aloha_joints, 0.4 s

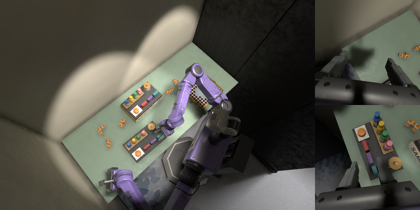R joints 111 22 92 123 68 78 26, 345 98 190, 26 43 -86, 85 -52 0, 45. L joints 154 92 54 117 35 121 10, 459 471 243, 43 25 -87, 50 -87 1, 94. Torso joints 705. Base. Camera 264 386 1444, 14 -34 -93, -87 -48 5
[2.692, 1.606, 0.937, 2.043, 0.614, 2.109, 0.169, 1.00, 1.942, 0.375, 1.612, 2.149, 1.187, 1.365, 0.456, 0.48, 0.705, 0.000, 0.000, 0.000]

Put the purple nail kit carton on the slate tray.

[2.691, 1.605, 0.936, 2.042, 0.615, 2.107, 0.170, 1.00, 2.039, 0.500, 1.708, 2.308, 1.251, 1.491, 0.572, 1.00, 0.705, 0.000, 0.000, 0.000]
